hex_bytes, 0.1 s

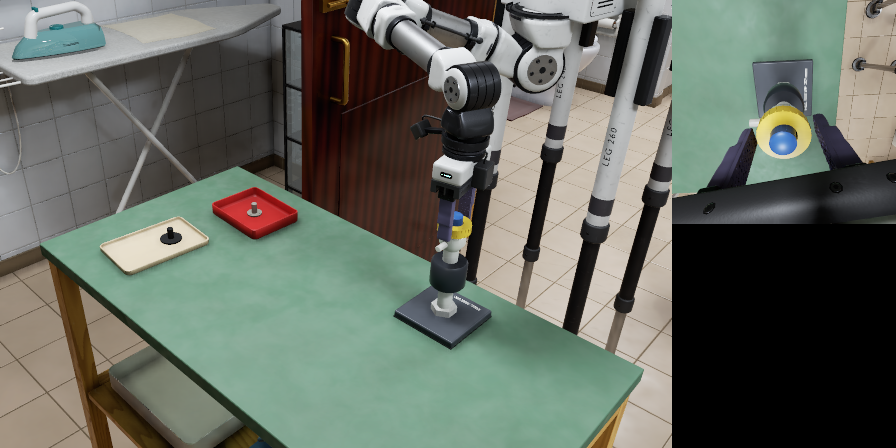R 199 545 919, 0 100 0, 55 0 83, 62. Base. Camera 732, 1 51 86, 100 -2 0

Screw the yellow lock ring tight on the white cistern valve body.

8008008007FD80155C6FC800800800
